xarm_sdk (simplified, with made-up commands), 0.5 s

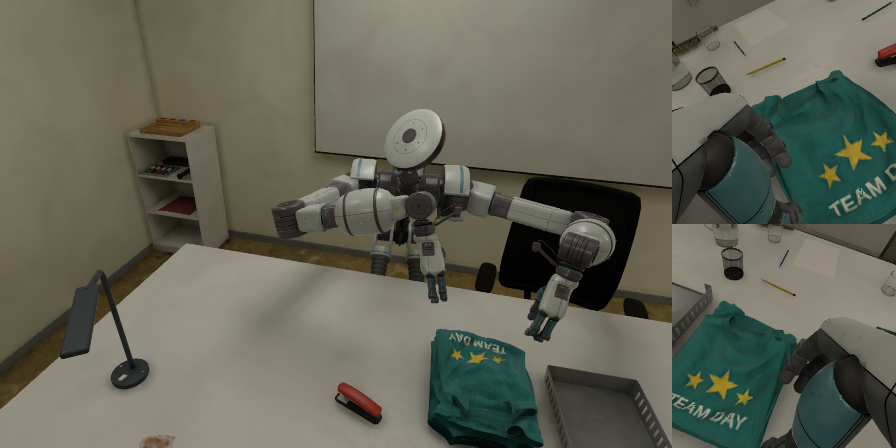R 686 110 305, -22 31 -93, 97 -4 -25, 67, tips 21 14 153, 30 102 155, 6 102 155. L 720 382 226, -21 -18 -96, -97 18 18, 41, tips 21 -27 153, 30 -89 155, 6 -89 154. Base. Camera 1698 -54 1051, -86 -14 -49, -16 99 1
right.set_servo_cartesian([686.3, 110.0, 304.6, -165.0, -16.7, 83.4])
right.set_gripper_position(482)
right.move_thumb(21.3, 14.0, 153.4)
right.move_index(30.1, 101.8, 154.6)
right.move_middle(5.6, 101.9, 154.7)
left.set_servo_cartesian([720.0, 381.8, 226.1, 169.3, -12.3, -98.3])
left.set_gripper_position(296)
left.move_thumb(21.0, -27.3, 153.0)
left.move_index(29.9, -89.2, 154.6)
left.move_middle(5.7, -89.0, 154.4)
base.move(0.0, 0.0, 0.0)

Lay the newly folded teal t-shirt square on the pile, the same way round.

right.set_servo_cartesian([686.4, 110.0, 304.5, -165.0, -16.7, 83.4])
right.set_gripper_position(485)
right.move_thumb(21.4, 13.7, 153.3)
right.move_index(30.0, 101.9, 154.6)
right.move_middle(5.7, 102.1, 154.7)
left.set_servo_cartesian([767.6, 388.5, 254.7, 162.6, -16.0, -94.0])
left.set_gripper_position(298)
left.move_thumb(21.2, -27.2, 153.1)
left.move_index(29.9, -88.6, 154.6)
left.move_middle(5.8, -88.5, 154.4)
